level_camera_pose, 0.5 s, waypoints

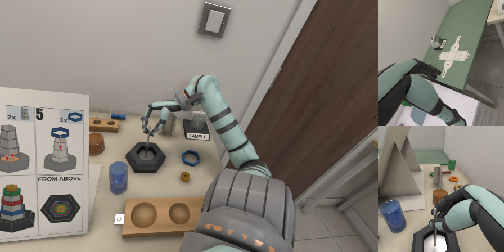R -33 360 403, -23 74 -63, -94 0 35, 5, tips 13 30 105, 21 47 106, 6 48 105. L -361 162 -443, 0 100 0, 92 0 -40, 81, tips 13 10 103, 18 -89 104, 3 -90 105. Base. Head -67 33. Camera 480, 14 61 78, 97 -22 0
R492590351477574437406500535005t500500500i500500500m500500500 L410540139500600500592500460081t500500500i500500500m500500500 B500500500 E500500

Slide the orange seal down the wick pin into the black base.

R492590351477574437406500535014t500496499i499506500m500505500
